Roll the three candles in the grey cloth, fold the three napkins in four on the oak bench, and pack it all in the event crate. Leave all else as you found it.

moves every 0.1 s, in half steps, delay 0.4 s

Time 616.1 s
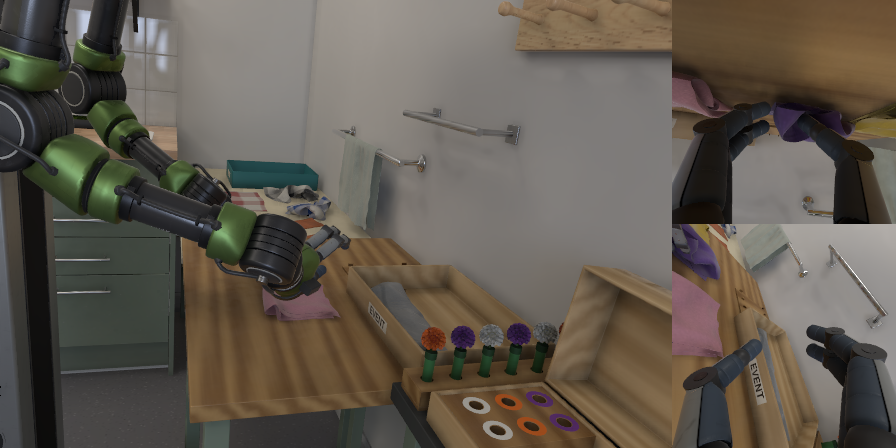C516 R505577466548506588539409484049t500467645i512533646m488532646e405526413 L476606528570569516474505596029t500523645i512477646m488477646e376523537

Lt500496499i500503499m500503499
Lt500499501i500502501m500502501
Lt500495499i500503499m500504499
Lt500490497i500508498m500508498
L500498500t500488495i500510497m500510497
Lt500493497i500507498m500506498
Lt500498500i500503500m500502500
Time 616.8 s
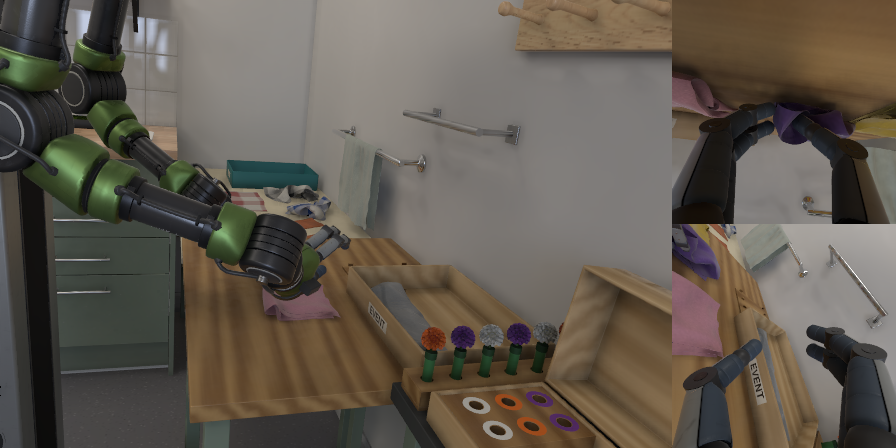C516 R505577466548506588539409484049t500467645i512533646m488532646e405526413 L476606528570569516474505596018t500517645i512483646m488483646e376523537

Lt500502502i500499501m500499501
hold
Lt500502502
Lt500500501i500500501m500501500
L497498501
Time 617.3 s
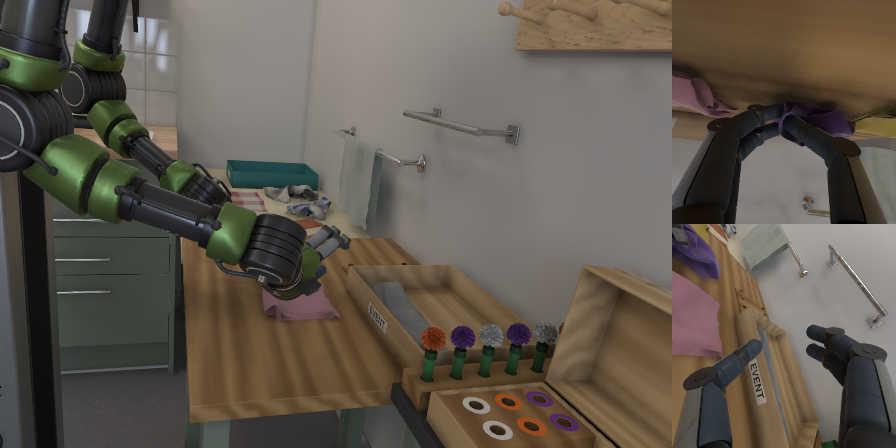C516 R505577466548506588539409484049t500467645i512533646m488532646e405526413 L477606528570569516474505596000t500507642i512491644m488491644e376523537

Lt500496498i500504499m500504499
Lt500495498m500504499
L500500500t500497499m500502500
Lt500495498i500504499m500504499
Lt500494497i500505498m500505498
Lt500495498m500504499
Lt500491496i500508497m500507497
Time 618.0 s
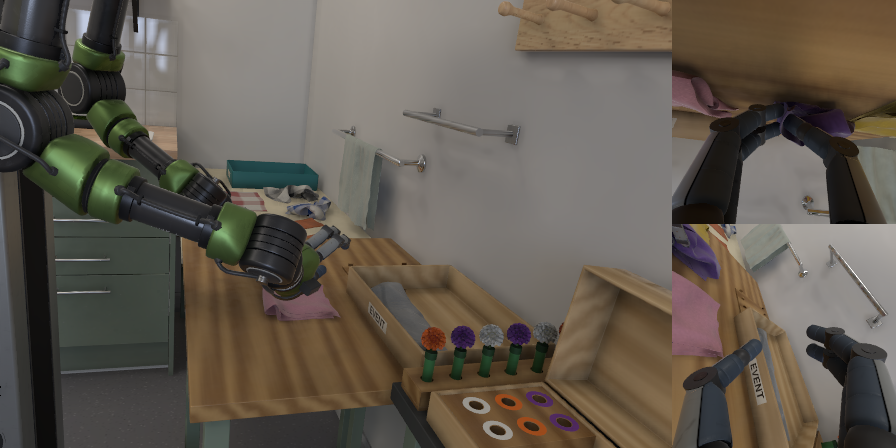C516 R505577466548506588539409484049t500467645i512533646m488532646e405526413 L476606528570569516474505596000t500507643i512492645m488492644e376523537

Lt500490496m500508497
Lt500490495i500509496
Lt500490495m500509496
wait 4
R498494499 L500494500
R498482499e500482500 L500482500e500482500
R498464499e500464500 L498464499e500464500
R500446500e498450499 L498446499e497448501
R500438500e497446501 L498438499e496446503
R500440500e497448501 L500440500e497446501
R498446499e498448499 L500446500e498448499
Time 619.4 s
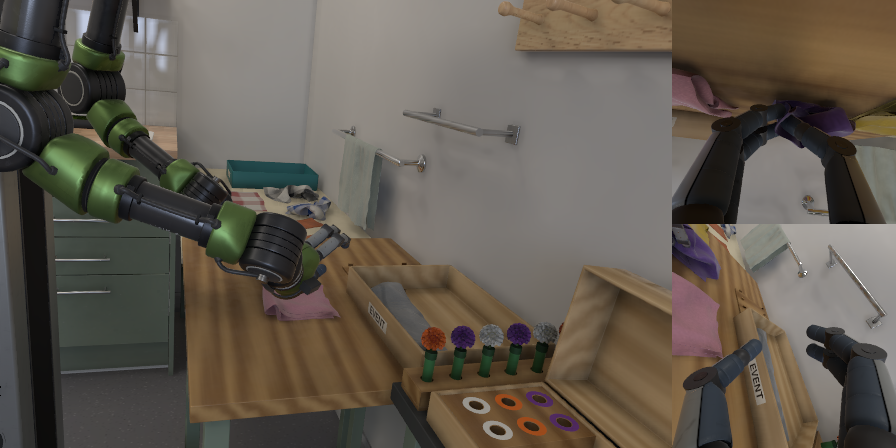C516 R505577466548506587539409484049t500467645i512533646m488532646e405525413 L477605528570569516474505596000t500505643i512493645m488494645e376522537

R498458499e502450501 L500458500e504450497
Re504464500 L500474500e505464498
hold
hold
hold
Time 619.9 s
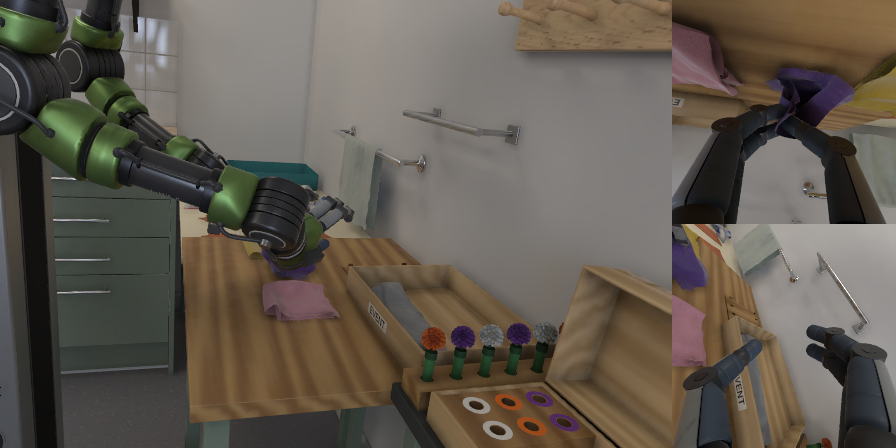C516 R505564466548506587539409484049t500467645i512533646m488532646e405514413 L476593528570569516474505596000t500505643i512493645m488494645e375511537

L498498499
hold
L500496500
R500498500502502501500 L504490502498498499500
R499496502 L508478502
R498496504504502502500 L514464503496498498500
R498494504505500503500 L520452506495496497500
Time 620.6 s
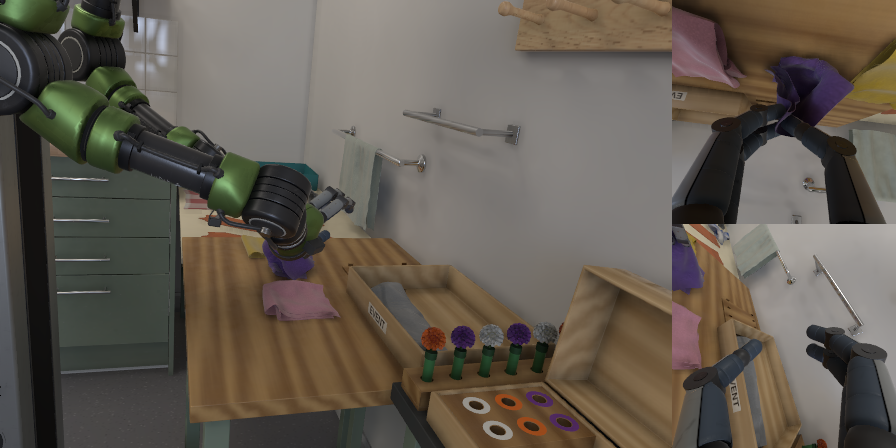C516 R505561466548506588539409484049t500467645i512533646m488532646e405509413 L476590528570569516474505596000t500505643i512493645m488494645e376507537

R497494505506502506500 L526442507490494497500
R498494508508502506500 L528436508488492496500
R497496510510502507500 L529434509488492493500
R497496510511502506500t500499500m500501500 L527438510488492493500
R497496510510502507500 L525442509486490492500
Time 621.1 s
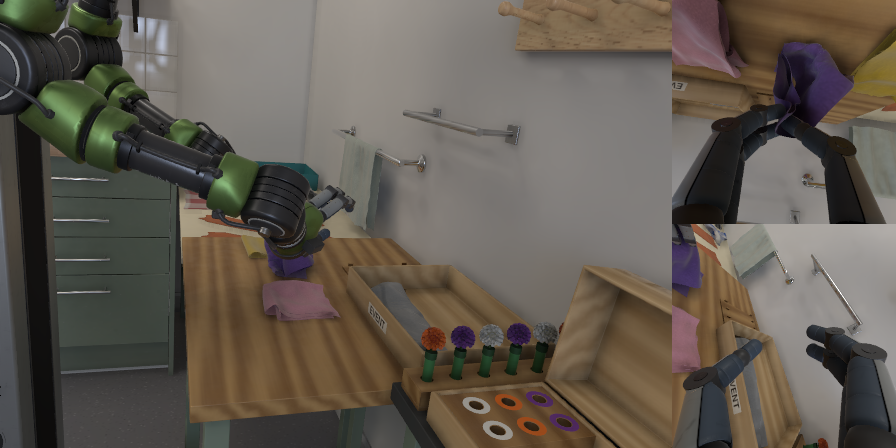C516 R505561466549504587540410482049t500467645i512533646m488532646e405509413 L479585529571569515473507596000t500505643i512493645m488494645e374506536

R496494512511502508500i500501500 L523448508483488493500
R496494512513504509500 L520450509481486492500
R495494513513504509500t500499500m500501500 L520452509478486490500
R494496515515504510500i500501500 L520454509476484489500
R494496515515504510500t500498500i500502500m500502500 L519456508474482489500
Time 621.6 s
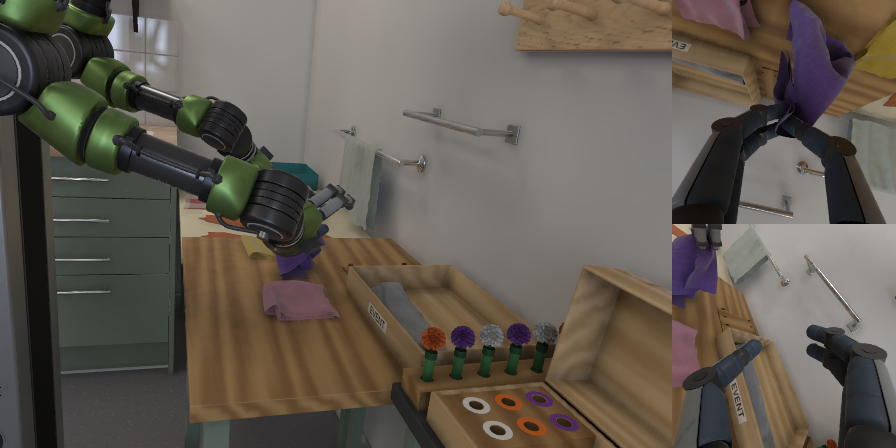C516 R505560468550501586544414476049t500466645i512533646m488533646e405510412 L485571531573568513467517593000t500505643i512493645m488494645e371506532

R496496516517504511500 L518458509473482488500
R495496518517504511500t500498500m500502500 L518460509471480487500
R494496520516504513500 L518462509470480488500
R494494520516504513500t500498500i500502500m500502500 L516464509468480487500
R494494520517504511500 L516464509468480487500
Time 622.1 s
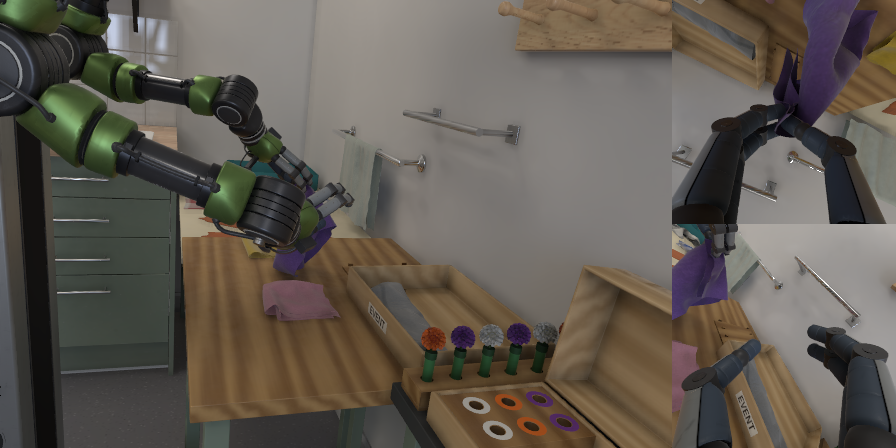C516 R504559471553496585549420466051t500465645i512534646m488534646e406510411 L490561533576565510459535584000t500505643i512493645m488494645e371506527

R494496520517504511500i500502500m500502500 L513466509471480487500
R494496520517504511500 L513466509473482488500
R494496520517504511500t500498500i500502500m500502500 L513470509472482489500
R493496521517504511500 L513470509472482489500
R493496521517504511500t500498500i500502500m500502500 L513472509472482489500
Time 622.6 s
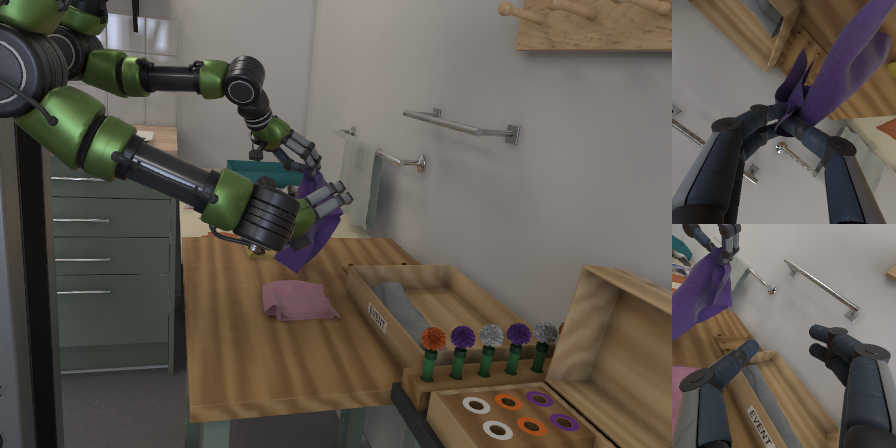C516 R503558476556491582555430455056t500463645i512536646m488536646e406510410 L493553535580559508451557567000t500505643i512493645m488494645e371506523

R493496521516504513500 L513472509474482489500
R492496523516504513500t500498500i500502500m500502500 L513472509474482489500
R492496523517504511500 L510472510473482488500
R494496524517504511500t500498500i500502500m500502500 L510474510472482489500
R494496524517504511500 L510476510472482489500
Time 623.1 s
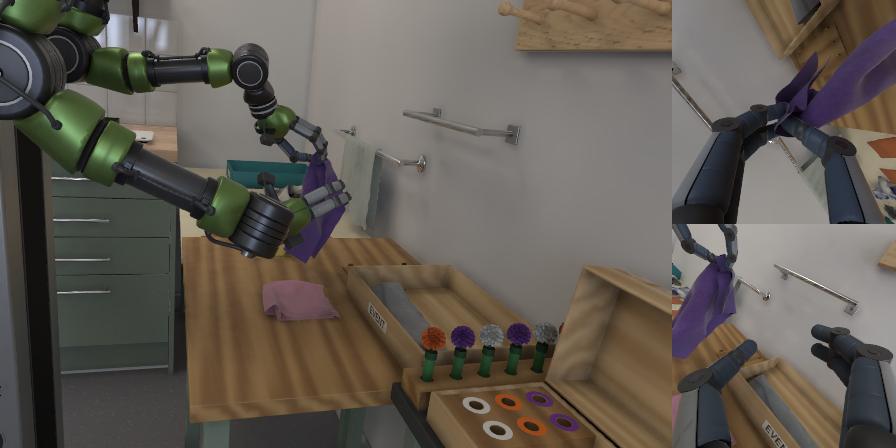C516 R502557480560486579559441444060t500461645i512538646m488538646e408510407 L497546537584554507449573545000t500505643i512493645m488494645e373507519

R493496526517504511500t500498500i500502500m500502500 L510476510473482490500
R493496526517504511500 L510476510474482489500
R493494526517504511500t500498500i500502500m500502500 L510476510474484489500
R493496526516504513500 L510478510473484488500
R493496526516502513500t500498500i500502500m500502500 L509480509473482488500
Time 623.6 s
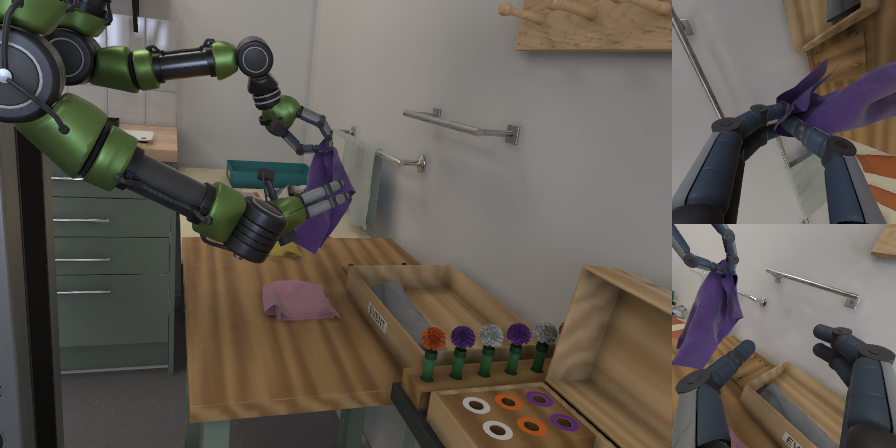C516 R501556485564482575562454436064t500459645i512540646m488540646e410510405 L500540539587548509451584522000t500505643i512493645m488494644e375508516

R493496526517502511500 L509480509473482488500
R493496526517504511500t500498500i500502500m500502500 L509480509472482489500
R495496527517504511500 L509480509473482490500
R495496527516504513500i500502500m500502500 L508482506473482490500
R496496525515504510500 L506484506476484489500
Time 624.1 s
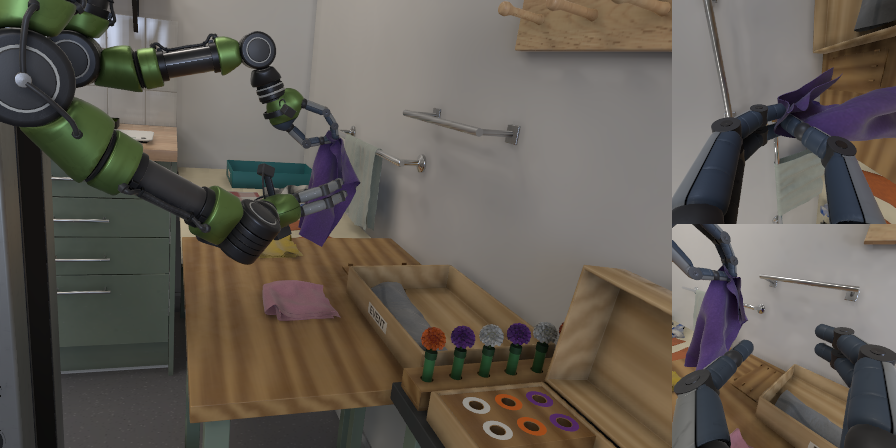C516 R500555491568479570563469429068t500457645i512542646m488542646e413511403 L502535542590543511457590498000t500505643i512493645m488494644e377508513

R493498521513504509500t500499500 L506486506478486490500
R496498516510502507500 L503488504483490493500
R496498512506502506500 L503492504489492494500
L499496502493496496500t500490495
R496500503502500501500
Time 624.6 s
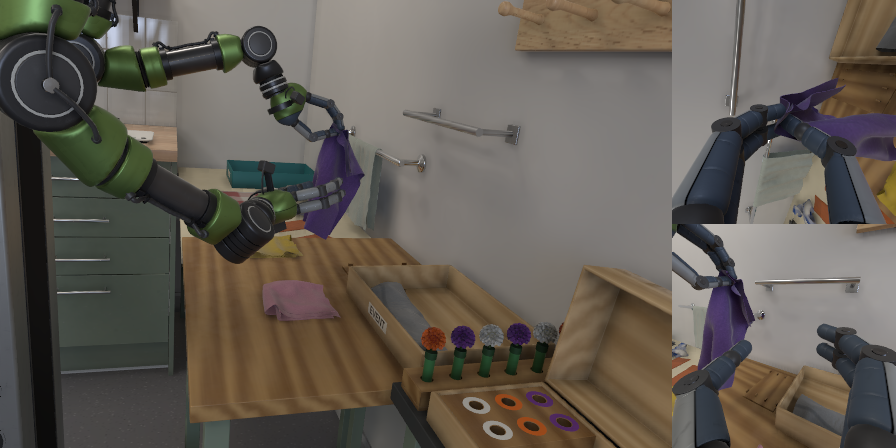C516 R499554497572477565563484424072t500455645i512544646m488544646e418511403 L504531543591538515466590474000t500505643i512493645m488494644e379509512

L498498499
hold
hold
hold
hold
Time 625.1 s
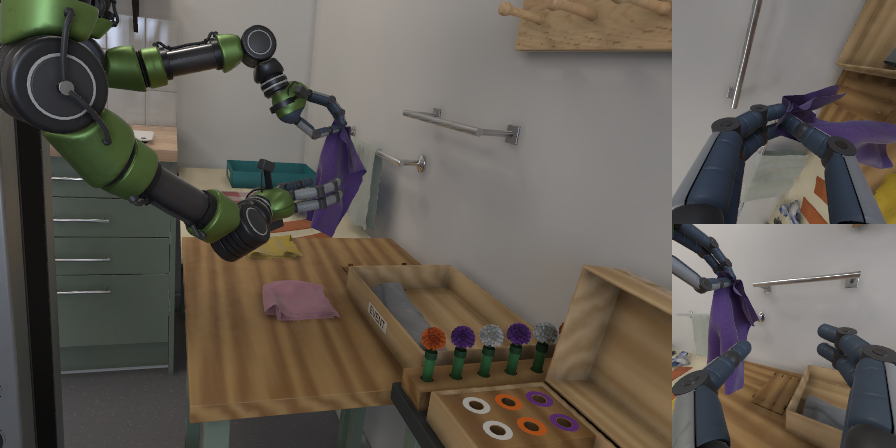C516 R499554499574476563562490423073t500454645i512544646m488545646e420512403 L505529544592536517471589464000t500505643i512493645m488494644e380509511

hold
hold
hold
hold
hold
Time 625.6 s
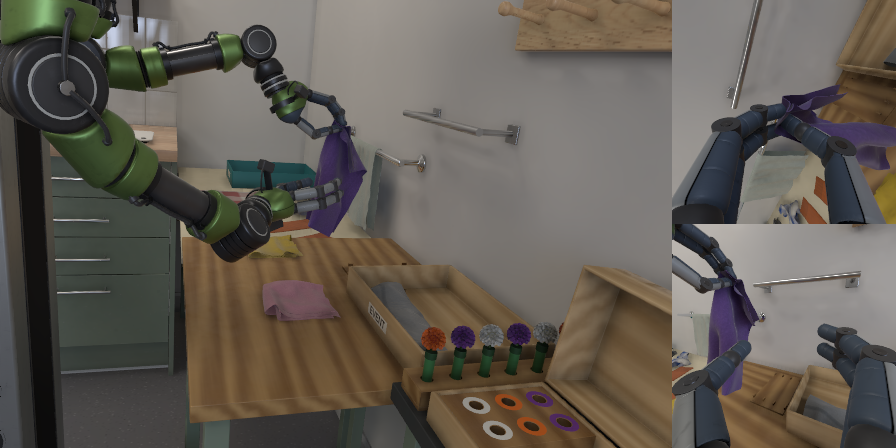C516 R499554499574476563563490423073t500454645i512544646m488545646e420512404 L505529544592536517471589464000t500505643i512493645m488494644e380509511

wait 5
R503498504500496500500m500499500
R507498508499494497500t500501500i500499500
R514496517499488497500t500505500i500496500m500496500
R517496523497484496500
R524494531497480496500
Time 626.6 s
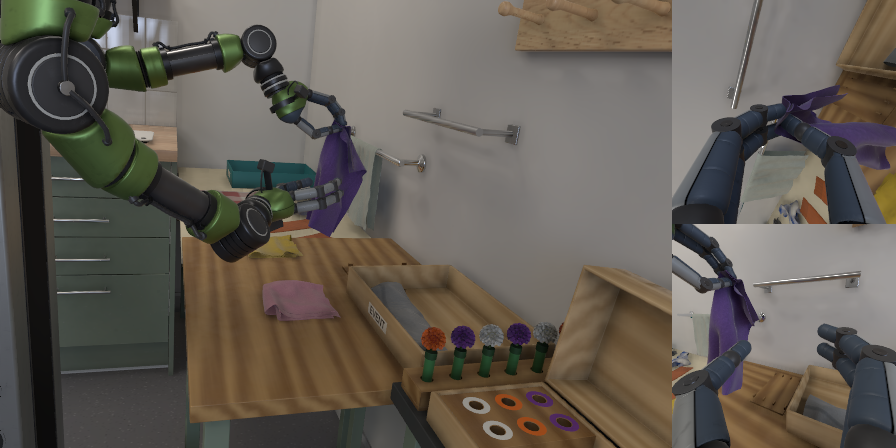C516 R499554499574476563563490423073t500454645i512544646m488545646e420512404 L505529544592536517471589464000t500505643i512493645m488494644e380509511

R526494537497478496500t500508500i500494500m500494500
R528494540497476496500t500501500i500499500m500499500
R529492543496476495500t500505500i500496500m500496500
R528492545496474495500t500502500i500497500m500497500
R529490547496474495500t500503500i500498500m500498500
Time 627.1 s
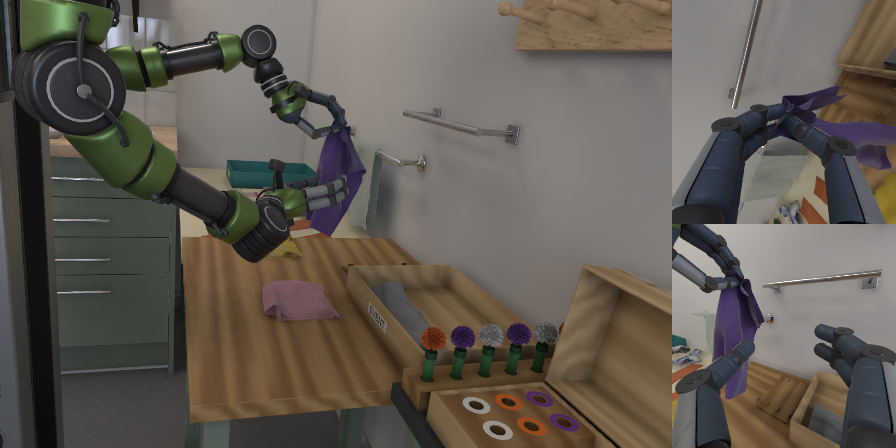C516 R502553504566475571570487430065t500459645i512541646m488541646e424512408 L505529544592536517471589464000t500505643i512493645m488494644e380509511

R530490550497472494500t500507500i500494500m500494500
R531490553497472494500t500504500i500495500m500495500
R529490552497476496500t500503500i500495500m500495500
R523490551497480496500t500502500i500495500m500495500
R517490548t500503500i500498500m500498500
